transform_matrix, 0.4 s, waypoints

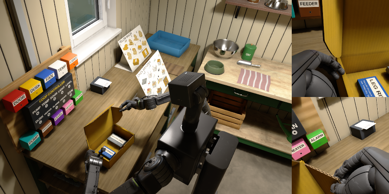R 533 -159 191, 47 70 -54, 78 -61 -12, 0, tips 13 34 104, 19 45 105, 5 44 104, -9 36 47, -18 35 43. L 483 123 86, -1 -67 -74, -99 -7 8, 48, tips 11 -9 105, 20 -70 105, 5 -70 105, -8 -34 55, -18 -32 50. Base. Camera -130 708 1210, 38 -67 -64, -84 -54 6
right matrix: 0.409 0.783 0.468 0.533 0.366 -0.611 0.702 -0.159 0.836 -0.116 -0.536 0.191; gripper: 0.000; thumb: 0.013 0.034 0.104; index: 0.019 0.045 0.105; middle: 0.005 0.044 0.104; ring: -0.009 0.036 0.047; little: -0.018 0.035 0.043
left matrix: 0.105 -0.994 -0.009 0.483 -0.737 -0.072 -0.673 0.123 0.668 0.078 -0.740 0.086; gripper: 0.048; thumb: 0.011 -0.009 0.105; index: 0.020 -0.070 0.105; middle: 0.005 -0.070 0.105; ring: -0.008 -0.034 0.055; little: -0.018 -0.032 0.050
base: 0.000 0.000 0.000

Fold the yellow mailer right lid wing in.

right matrix: 0.439 0.794 0.421 0.532 0.350 -0.582 0.734 -0.150 0.827 -0.175 -0.534 0.194; gripper: 0.002; thumb: 0.013 0.031 0.104; index: 0.019 0.046 0.105; middle: 0.006 0.046 0.104
left matrix: 0.110 -0.994 -0.009 0.482 -0.740 -0.076 -0.668 0.121 0.663 0.080 -0.744 0.077; gripper: 0.033; thumb: 0.007 -0.012 0.104; index: 0.018 -0.067 0.105; little: -0.017 -0.032 0.049
